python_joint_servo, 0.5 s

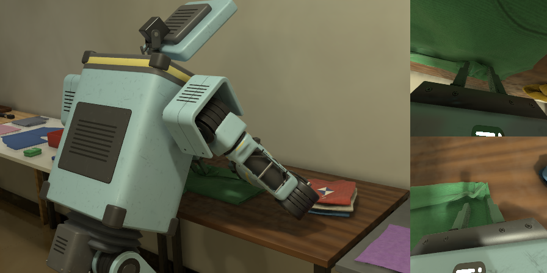R joints 60 35 -62 133 9 -97 64, 444 -133 813, 63 2 -77, 8 -100 4, 40. L joints 105 33 -108 134 -149 90 -68, 418 113 816, 57 -1 -82, -7 100 -5, 40. Torso joints 394. Base. Camera -862 -1069 1408, 72 65 -26, 66 -75 -5
right.servo_j([1.043, 0.614, -1.086, 2.322, 0.161, -1.694, 1.110])
right.gripper.move(0.040)
left.servo_j([1.833, 0.584, -1.883, 2.345, -2.599, 1.571, -1.180])
left.gripper.move(0.040)
torso.move(0.394)
base.move(0.000, 0.000, 0.000)

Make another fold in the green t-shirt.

right.servo_j([1.155, 0.584, -1.010, 2.394, 0.589, -1.956, 1.018])
left.servo_j([1.842, 0.616, -1.713, 2.399, -2.234, 1.595, -1.087])
